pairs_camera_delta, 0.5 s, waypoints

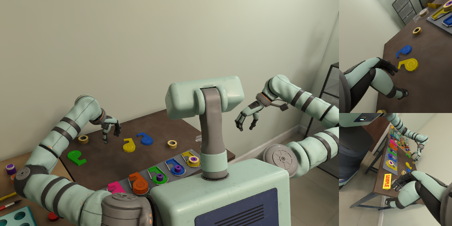R 310 60 1089, -6 87 49, -98 4 -19, 30, tips 12 18 105, 18 61 105, 3 60 106. L -230 97 1066, -5 87 49, -50 40 -77, 50, tips 13 -8 104, 18 -70 105, 3 -71 105. Base. Camera 689, 6 -87 -49

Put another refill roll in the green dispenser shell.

R: position x=+0 y=+0 z=+0 grip=+1 thumb thumb_x=+0 thumb_y=-1 thumb_z=+0 index index_x=+0 index_y=+0 index_z=+0 middle middle_x=+1 middle_y=+1 middle_z=+0 | L: position x=-124 y=-18 z=+50 rotation rx=+0.7 ry=-8.5 rz=-4.2 grip=-1 thumb thumb_x=+0 thumb_y=+0 thumb_z=+0 index index_x=+0 index_y=+0 index_z=+0 middle middle_x=+0 middle_y=+0 middle_z=+0
